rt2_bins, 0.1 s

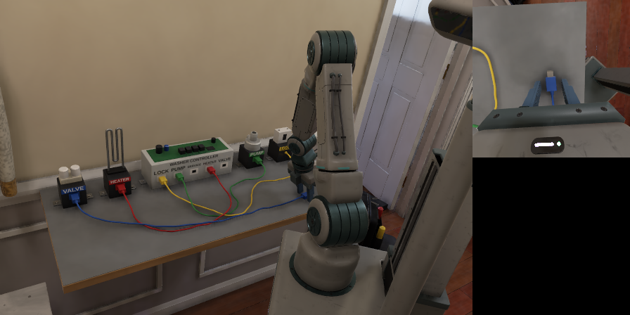R 120 -387 15, -21 -22 -95, -71 70 0, 41. Base. Camera 186 769 779, 14 -85 -50, -97 -21 10

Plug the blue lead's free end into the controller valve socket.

0 128 128 128 128 128 128 253 128 128 128
